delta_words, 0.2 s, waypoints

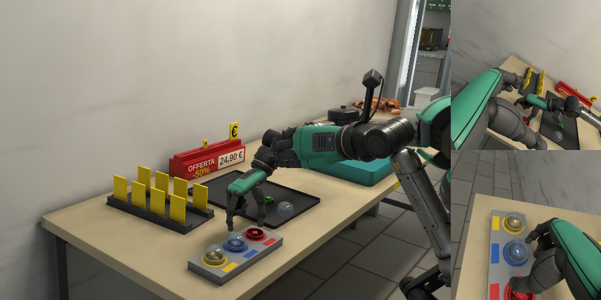R 78 552 1075, 7 97 -25, -91 -4 -42, 43, tips 15 7 124, 15 87 126, 6 44 74, -10 40 66, -22 39 60. L 177 290 919, 7 43 90, 100 -5 -5, 96, tips 15 12 123, 21 -106 124, 4 -106 125, -13 -107 122, -28 -104 102. Base. Camera 1480, 2 32 95, 100 -5 0

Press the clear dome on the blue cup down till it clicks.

R right 7 away 3 tipaway 5 ccw 8 tipleft 1t500500500i500499500m500500499r500500500l500500500 L right 0 B500500500
